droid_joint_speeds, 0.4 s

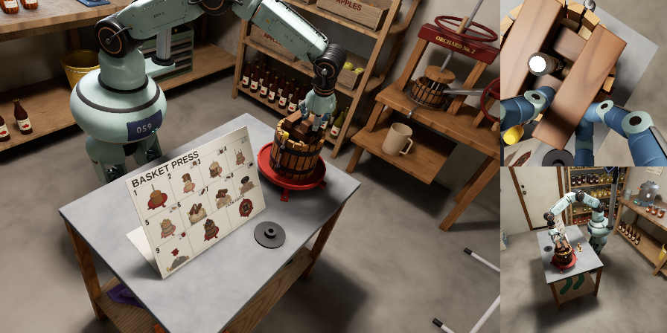R joints -22 47 62 16 64 15, 581 306 1020, -5 27 -96, 100 1 -5, 19, tips 0 -38 146, 5 5 146, -6 4 145. Torso joints 314. Base. Camera 960 -598 1634, -41 63 -66, 75 65 15

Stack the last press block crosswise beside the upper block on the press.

[0.01, 0.06, 0.01, 0.10, -0.05, -0.16, 0.97, 0.000, 0.000, 0.000, 0.000, 0.000, 0.000, 0.000, 0.000, 0.000, 0.000, 0.000, 0.000, 0.000]
